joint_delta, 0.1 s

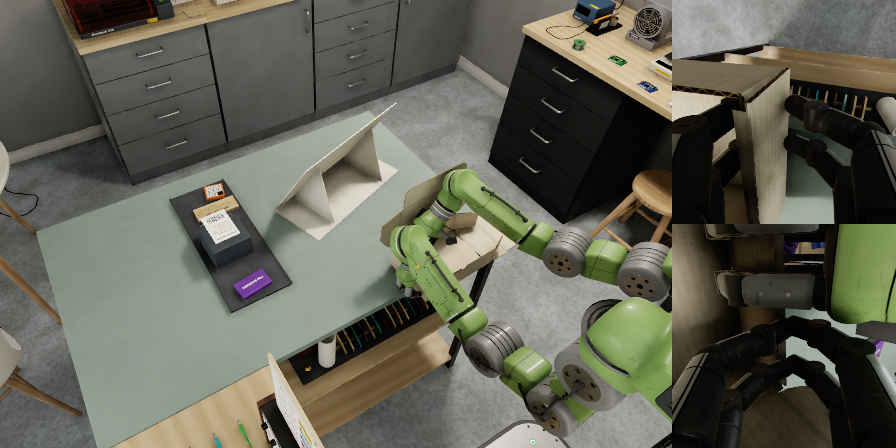R joints -20 47 10 46 72 -110 -33, 628 155 944, -2 62 -78, -5 78 62, 0, tips 19 1 142, 18 8 147, -18 8 148, -18 0 142. L joints 3 4 58 47 68 -138 -33, 559 161 882, 2 -26 -97, -5 97 -26, 9, tips 18 8 143, 18 -17 144, -18 -17 144, -18 8 143. Torso joints 692. Base. Camera -27 791 2075, 57 -35 -75, -51 -86 1

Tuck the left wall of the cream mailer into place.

R500508486486489514486500t499517489i500459471m500459471r500528480 L500506495496499502498499t500500500i500501500m500501500r500500500 B500500500
